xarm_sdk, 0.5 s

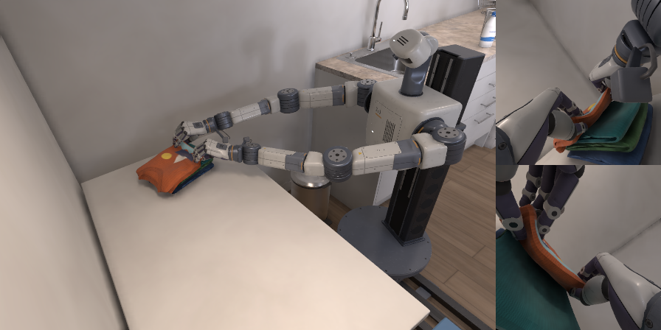R 911 -284 875, 79 -10 -61, 60 38 71, 3, tips 16 34 126, 22 52 126, 3 52 127, -13 47 122, -28 49 110. L 839 -167 870, 76 -31 -57, -53 21 -82, 4, tips 16 -34 126, 21 -53 126, 4 -53 126, -13 -48 122, -28 -49 109. Base. Camera 860 881 1567, -17 -79 -59, -96 26 -8
right.set_servo_cartesian([910.9, -284.4, 874.7, 130.8, 21.1, 99.9])
right.set_gripper_position(30)
right.move_thumb(15.9, 33.7, 125.9)
right.move_index(21.6, 52.3, 126.3)
right.move_middle(2.8, 51.9, 126.8)
right.move_ring(-12.8, 46.9, 122.1)
right.move_little(-27.8, 49.0, 109.5)
left.set_servo_cartesian([839.2, -167.1, 870.3, -124.5, -0.2, -111.6])
left.set_gripper_position(32)
left.move_thumb(15.6, -34.4, 125.7)
left.move_index(21.0, -53.3, 126.5)
left.move_middle(4.2, -52.8, 126.3)
left.move_ring(-12.9, -48.2, 122.2)
left.move_little(-27.8, -49.3, 109.3)
base.move(0.0, 0.0, 0.0)

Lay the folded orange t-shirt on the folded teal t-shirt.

right.set_servo_cartesian([907.6, -292.5, 873.2, 131.2, 20.3, 99.9])
right.set_gripper_position(0)
right.move_thumb(17.1, 57.8, 117.7)
right.move_index(19.7, 37.4, 120.3)
right.move_middle(4.0, 44.3, 123.1)
right.move_ring(-12.8, 46.7, 122.0)
right.move_little(-27.7, 49.0, 109.5)
left.set_servo_cartesian([835.7, -176.6, 869.9, -125.0, -0.3, -111.2])
left.set_gripper_position(0)
left.move_thumb(17.5, -58.2, 117.1)
left.move_index(19.8, -39.1, 121.2)
left.move_middle(4.6, -46.6, 123.3)
left.move_ring(-12.5, -46.4, 121.3)
left.move_little(-27.8, -49.8, 109.3)
